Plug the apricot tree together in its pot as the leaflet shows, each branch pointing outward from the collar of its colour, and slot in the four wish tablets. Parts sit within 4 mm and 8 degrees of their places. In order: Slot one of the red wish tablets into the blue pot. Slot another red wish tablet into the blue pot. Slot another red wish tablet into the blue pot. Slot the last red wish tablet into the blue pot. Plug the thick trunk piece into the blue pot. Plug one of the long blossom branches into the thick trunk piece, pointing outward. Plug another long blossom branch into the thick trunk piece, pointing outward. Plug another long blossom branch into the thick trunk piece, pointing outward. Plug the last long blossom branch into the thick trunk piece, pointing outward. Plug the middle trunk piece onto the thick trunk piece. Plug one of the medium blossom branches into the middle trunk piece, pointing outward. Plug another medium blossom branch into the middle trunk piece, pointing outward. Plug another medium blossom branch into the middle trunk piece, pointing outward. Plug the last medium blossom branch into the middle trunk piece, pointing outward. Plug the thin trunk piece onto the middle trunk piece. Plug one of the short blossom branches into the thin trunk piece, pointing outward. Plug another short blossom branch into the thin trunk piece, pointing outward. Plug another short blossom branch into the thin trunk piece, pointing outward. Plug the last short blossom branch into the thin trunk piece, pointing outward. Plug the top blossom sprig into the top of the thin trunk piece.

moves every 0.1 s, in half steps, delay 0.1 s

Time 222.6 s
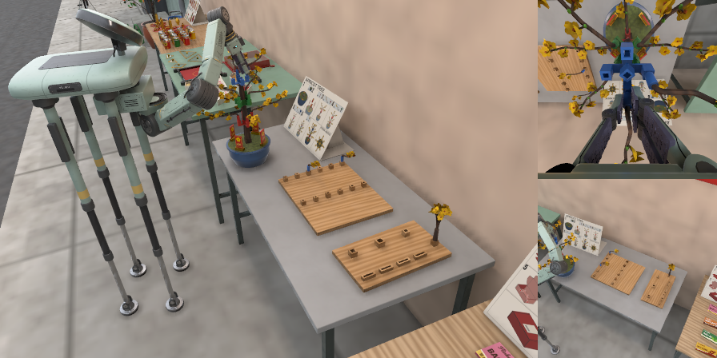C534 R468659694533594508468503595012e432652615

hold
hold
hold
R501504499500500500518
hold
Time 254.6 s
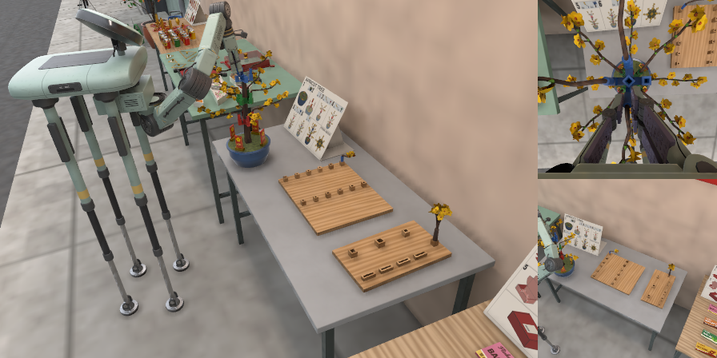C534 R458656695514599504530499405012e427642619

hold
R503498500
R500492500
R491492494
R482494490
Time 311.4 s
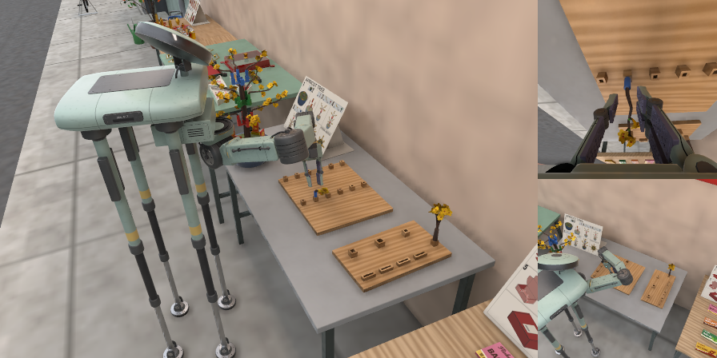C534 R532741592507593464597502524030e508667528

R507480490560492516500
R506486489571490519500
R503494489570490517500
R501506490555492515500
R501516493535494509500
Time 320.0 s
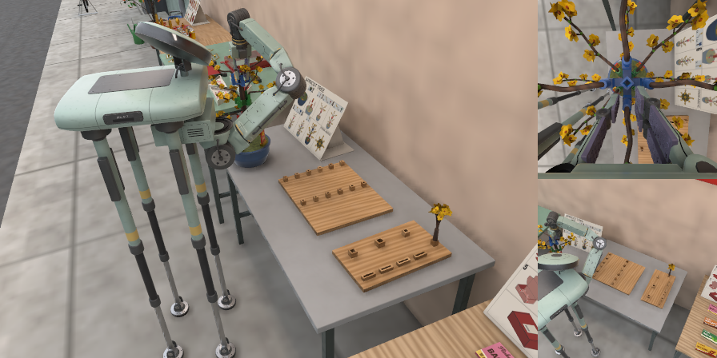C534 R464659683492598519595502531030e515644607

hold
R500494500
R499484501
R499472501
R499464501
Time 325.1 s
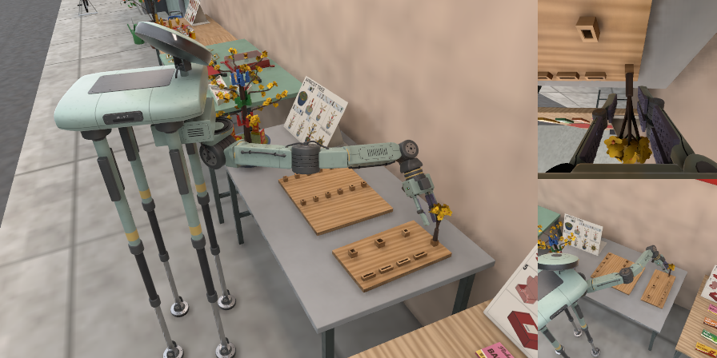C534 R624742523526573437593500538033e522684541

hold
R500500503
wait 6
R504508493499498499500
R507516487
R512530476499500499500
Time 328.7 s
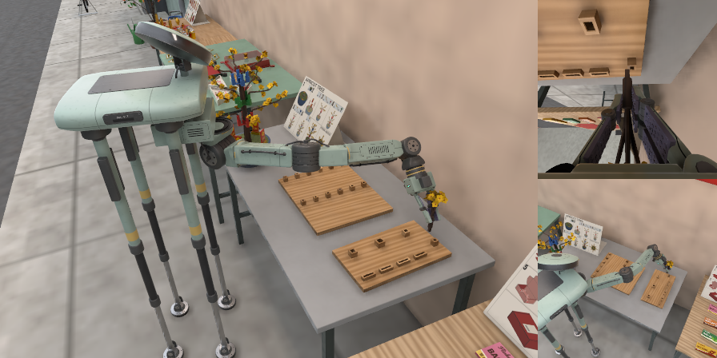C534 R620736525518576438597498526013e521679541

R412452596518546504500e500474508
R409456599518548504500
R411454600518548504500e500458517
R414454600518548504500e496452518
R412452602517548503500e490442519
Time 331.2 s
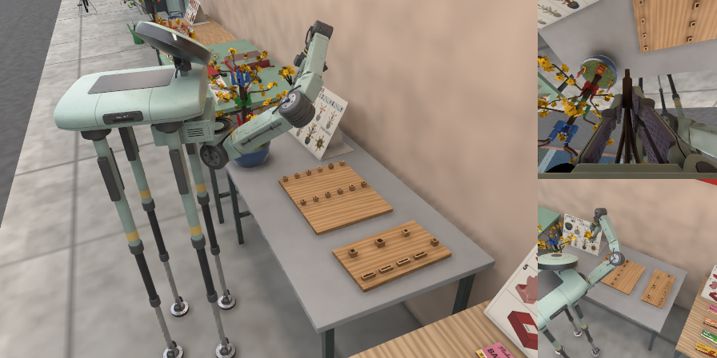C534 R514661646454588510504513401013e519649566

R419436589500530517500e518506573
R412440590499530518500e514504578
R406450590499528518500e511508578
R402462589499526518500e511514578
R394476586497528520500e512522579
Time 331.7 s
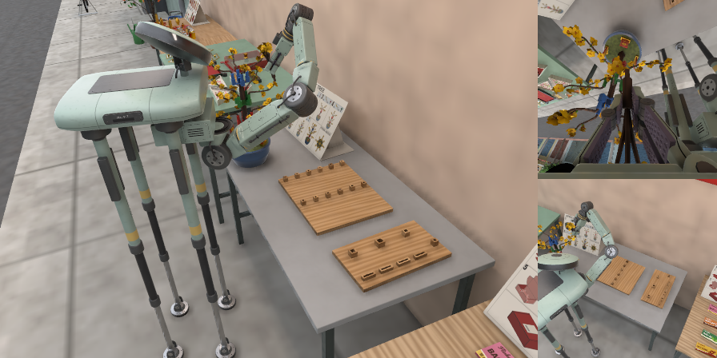C534 R492646669446582521478510403013e522650586

R389490582496526518500e505516566
R396504569496522518500e502516555
R406514559496520516500e503520548
R434518542499516513500e505518530
R461518526499510507500e504512513
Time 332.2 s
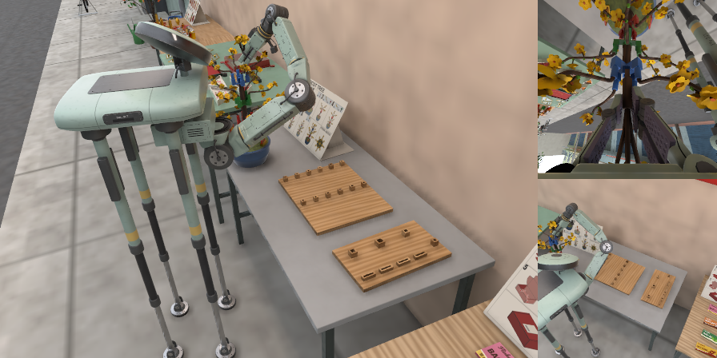C534 R466645687440575528458500409013e522654600

R483512512e503506503
Re501502499
hold
hold
R500500500
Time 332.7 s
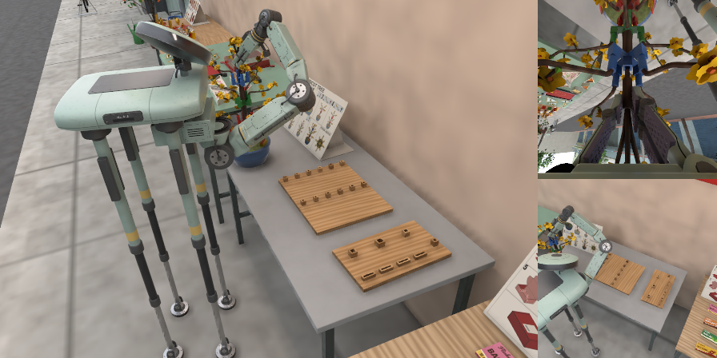C534 R463647689439574530455499411013e523654601

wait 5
R497500500501498499500
R496502501
R496504501
R497508500
R500510500
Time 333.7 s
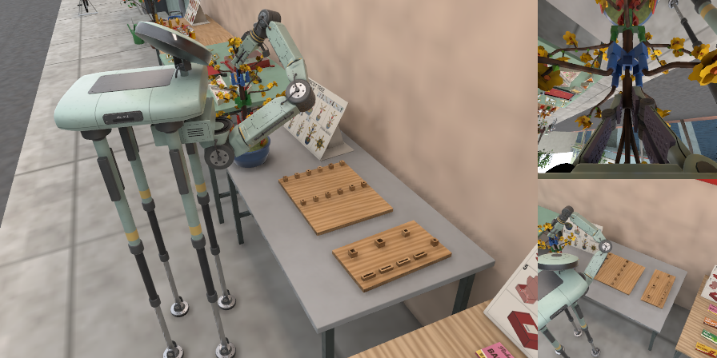C534 R462648689439574530456500410013e523654601

R500512500
R500518500
R500524500
R500524500
R500522500
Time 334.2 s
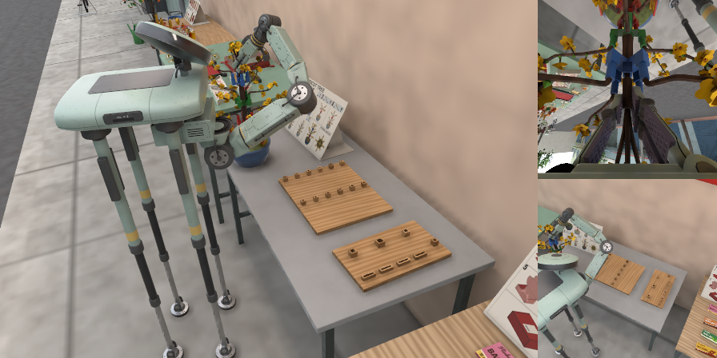C534 R462653689439574530456500410013e524657600

hold
hold
R500504500499500499500
R500504500499500499519
hold
hold
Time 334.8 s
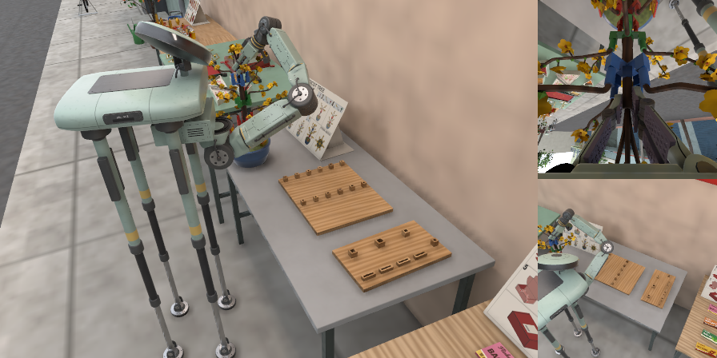C534 R462654689439574530456500410016e525657599

hold
hold
hold
R501498499
R510490496
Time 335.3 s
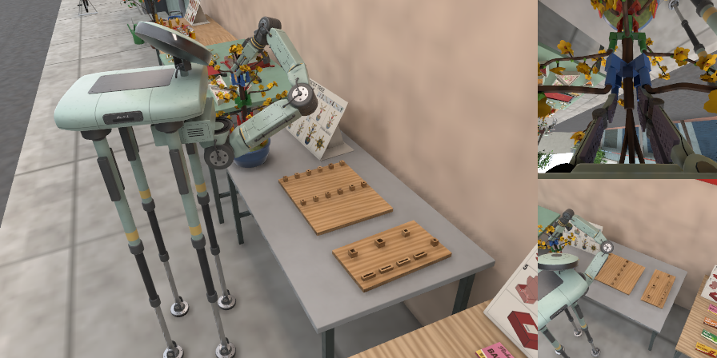C534 R462655689440574529456500410032e525657599

R517478491
R527464487
R537458483
R549464481500502497500
R562476477500506497500e503500480
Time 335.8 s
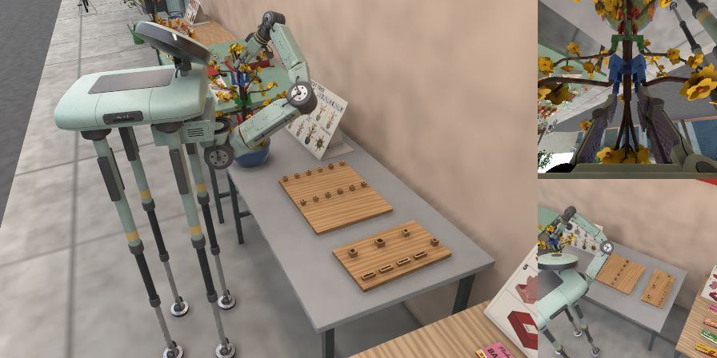C534 R468647686440574530456500410032e524655597

R580492464500512494500
R591504447498520490500
R590516422496526487500
R575526403490528487500
R561534392487526487500e494514388
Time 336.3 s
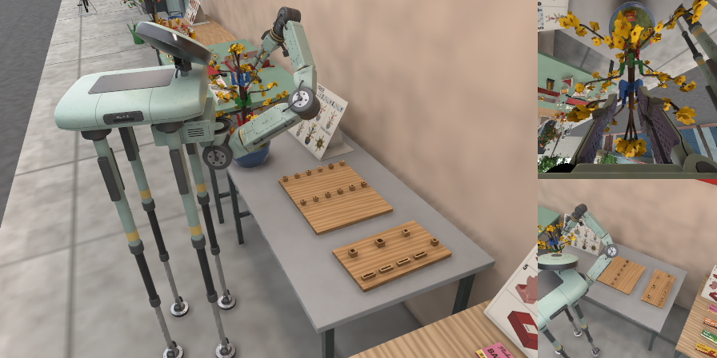C534 R489647673451579537442502418032e525656577

R554538388487526487540e489520388
R547538395487522490540e485522401
R540536405487520490540e480520411
R527526432490514493540
R516516457493510496540
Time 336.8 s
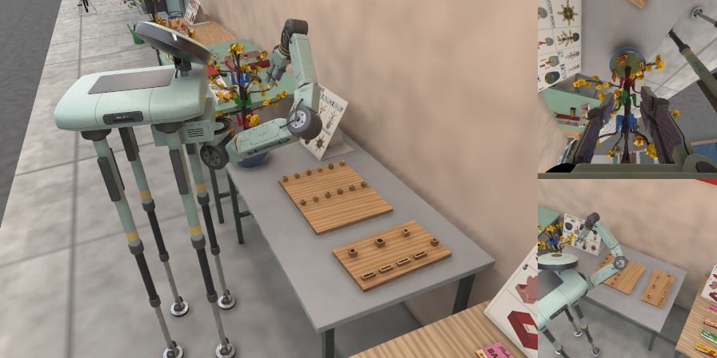C534 R501656646466586538427501432050e521662553

R507508482496504499536
hold
hold
hold
hold
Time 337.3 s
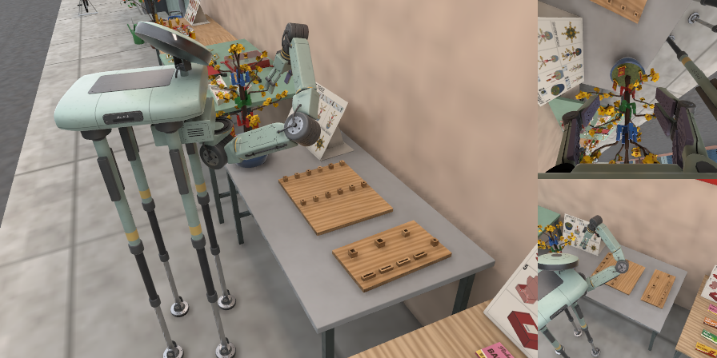C534 R503658643468587537425500434091e520662551

hold
hold
hold
hold
hold
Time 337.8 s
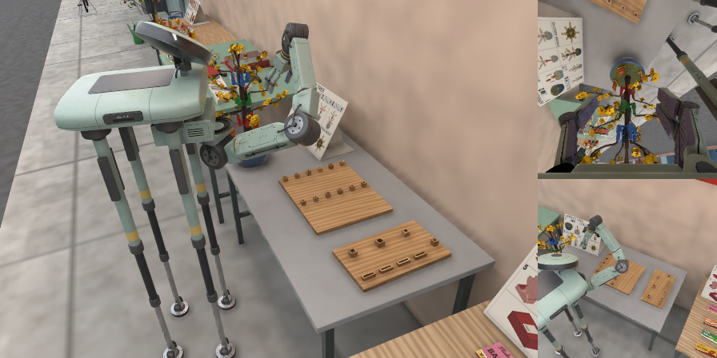C534 R503658643468587537425500434090e520662551

hold
hold
hold
hold
hold
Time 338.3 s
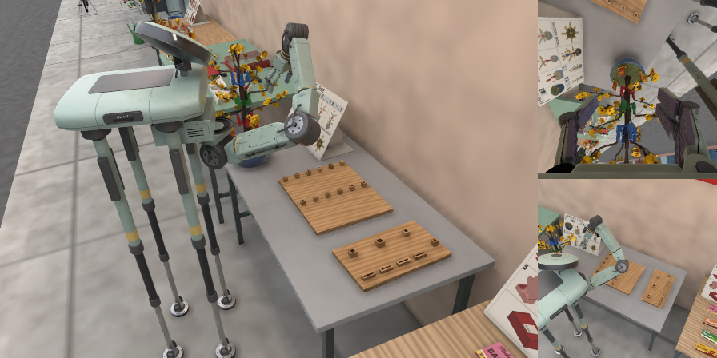C534 R503658643468587537425500434090e520662551

done
